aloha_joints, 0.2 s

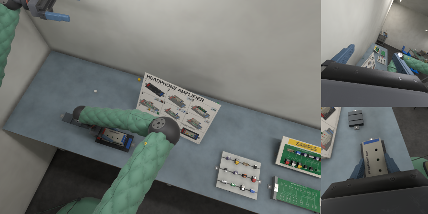R joints 85 20 -121 102 82 -105 -5, 632 -127 67, -13 -72 -68, -99 4 14, 55. L joints 62 20 -25 90 -79 65 -25, 894 25 660, 15 -99 -7, -98 -16 14, 110. Torso joints 795. Camera 374 -404 1230, 39 5 -92, 26 -96 5
[1.083, 0.348, -0.428, 1.572, -1.375, 1.139, -0.431, 1.00, 1.489, 0.350, -2.120, 1.777, 1.431, -1.839, -0.088, 0.50, 0.795]

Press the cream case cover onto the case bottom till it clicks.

[1.083, 0.348, -0.428, 1.572, -1.375, 1.139, -0.431, 1.00, 1.485, 0.348, -2.121, 1.770, 1.428, -1.837, -0.091, 0.40, 0.795]
